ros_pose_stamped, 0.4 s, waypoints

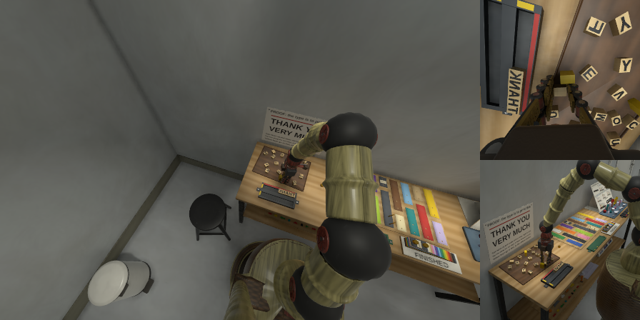R 557 60 36, 1 0 -100, 98 21 1, 26. Base. Camera 46 211 956, 53 14 -84, 26 -96 0
pose: {position: {x: 0.5575, y: 0.0601, z: 0.0356}, orientation: {x: 0.628, y: 0.778, z: 0.002, w: 0.003}}
gripper: {position: 0.0255}
base: {forward: 0.0000, left: 0.0000, turn_left: 0.000}

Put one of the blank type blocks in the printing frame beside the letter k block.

pose: {position: {x: 0.5536, y: 0.0616, z: 0.0744}, orientation: {x: 0.631, y: 0.776, z: 0.000, w: 0.002}}
gripper: {position: 0.0168}
base: {forward: 0.0002, left: 0.0001, turn_left: 0.000}
